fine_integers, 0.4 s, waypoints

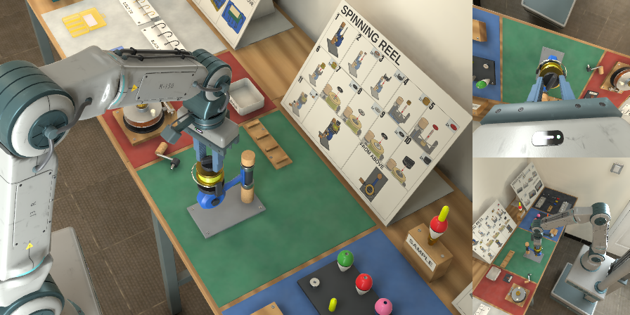R 452 160 195, 0 0 -100, -47 89 0, 31. Base. Camera 192 -583 1168, 25 58 -78, 92 -39 0
45190,15977,19526,7521,-30487,-21,3145,0,0,0

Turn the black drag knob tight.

45234,16078,19530,-6400,-30714,-45,0,-2,1,-3
